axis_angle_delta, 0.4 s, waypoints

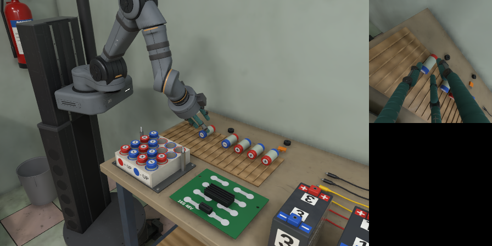R 530 42 61, 21 61 -76, 26 72 65, 47. Base. Camera 816 -867 563, -33 82 -46, 93 37 0

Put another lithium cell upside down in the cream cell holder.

position: 0.2 0.6 -2.9
base: 0.0 0.0 0.0
